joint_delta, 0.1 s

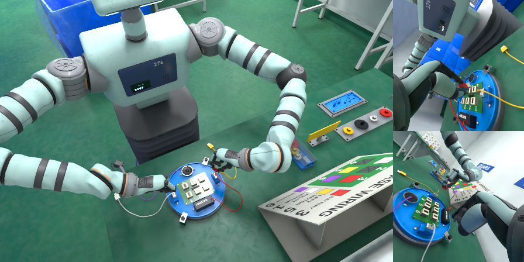R joints 97 74 -106 124 -82 -2 167, 450 -79 112, 14 38 -91, 31 86 41, 0, tips 18 37 68, 15 39 104, 5 36 62. L joints 75 52 -66 89 -71 94 46, 435 80 102, -13 -39 -91, 78 53 -34, 5, tips 14 -26 104, 13 -49 106, 6 -38 53. Torso joints 190. Base. Camera 774 -98 771, -59 22 -78, 42 91 -6

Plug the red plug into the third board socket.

R509498489500513493493500t501501501i500501501m500500500 L510452507485478496372495t501483494i503516493m500500500 B500500500
